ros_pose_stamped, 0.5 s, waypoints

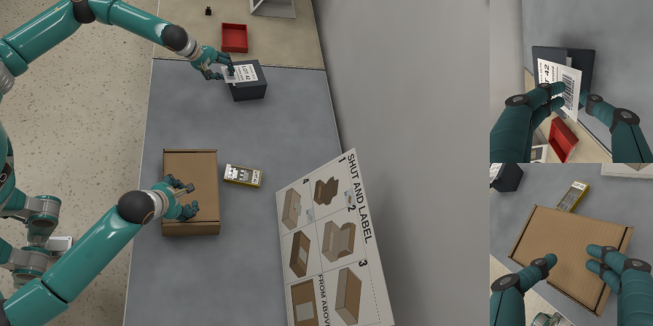R 642 -94 131, 39 51 -77, 49 -82 -30, 38, tips 0 -28 145, 12 28 146, -12 27 146. L 753 388 86, 69 17 -71, -69 -17 -71, 15, tips 0 16 146, 12 -15 147, -12 -16 147. Base. Camera 657 -546 1045, 13 52 -85, 99 -3 13
right_pose: {position: {x: 0.6418, y: -0.0936, z: 0.1312}, orientation: {x: -0.918, y: -0.202, z: -0.263, w: 0.219}}
right_gripper: {position: 0.0379}
right_thumb: {thumb_x: 0.0000, thumb_y: -0.0277, thumb_z: 0.1452}
right_index: {index_x: 0.0115, index_y: 0.0277, index_z: 0.1464}
right_middle: {middle_x: -0.0115, middle_y: 0.0269, middle_z: 0.1464}
left_pose: {position: {x: 0.7532, y: 0.3880, z: 0.0859}, orientation: {x: -0.727, y: 0.571, z: -0.236, w: 0.300}}
left_gripper: {position: 0.0150}
left_thumb: {thumb_x: 0.0000, thumb_y: 0.0162, thumb_z: 0.1456}
left_index: {index_x: 0.0115, index_y: -0.0154, index_z: 0.1471}
left_middle: {middle_x: -0.0115, middle_y: -0.0164, middle_z: 0.1470}
base: {forward: 0.0000, left: 0.0000, turn_left: 0.000}

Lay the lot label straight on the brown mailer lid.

right_pose: {position: {x: 0.6924, y: -0.1315, z: 0.1415}, orientation: {x: -0.908, y: -0.183, z: -0.151, w: 0.346}}
right_gripper: {position: 0.0300}
right_thumb: {thumb_x: 0.0000, thumb_y: -0.0246, thumb_z: 0.1450}
right_index: {index_x: 0.0115, index_y: 0.0248, index_z: 0.1462}
right_middle: {middle_x: -0.0115, middle_y: 0.0238, middle_z: 0.1463}
left_pose: {position: {x: 0.7532, y: 0.3880, z: 0.0859}, orientation: {x: -0.727, y: 0.571, z: -0.236, w: 0.301}}
left_gripper: {position: 0.0072}
left_thumb: {thumb_x: 0.0000, thumb_y: 0.0186, thumb_z: 0.1457}
left_index: {index_x: 0.0115, index_y: -0.0044, index_z: 0.1471}
left_middle: {middle_x: -0.0115, middle_y: -0.0055, middle_z: 0.1470}
